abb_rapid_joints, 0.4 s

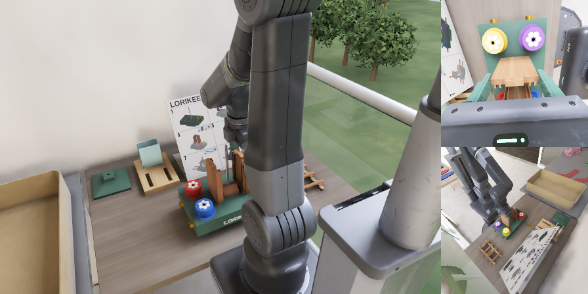R joints 0 12 117 0 51 90, 351 -64 194, 1 0 -100, -100 0 -1, 79. Torso joints 471. Base. Camera -294 258 738, 76 -31 -57, -41 -91 -6
MoveAbsJ [-0.4,11.9,116.9,-0.1,50.8,90.4], vmax, fine, tool0;
g_MoveTo 79.2;
Set_torso [470.7];
Set_base [0.0,0.0,0.0];

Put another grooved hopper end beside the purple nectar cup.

MoveAbsJ [-0.5,12.1,116.9,-0.1,50.7,90.5], vmax, fine, tool0;
g_MoveTo 94.3;
Set_base [-0.1,0.1,0.0];
